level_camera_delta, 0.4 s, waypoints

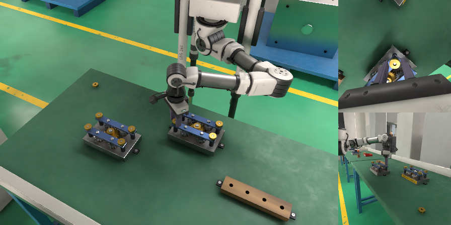R 20 792 705, 0 100 0, -46 0 89, 34. Base. Camera 887, -1 73 69, 100 1 0

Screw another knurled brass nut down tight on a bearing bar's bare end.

R500500500500403500500
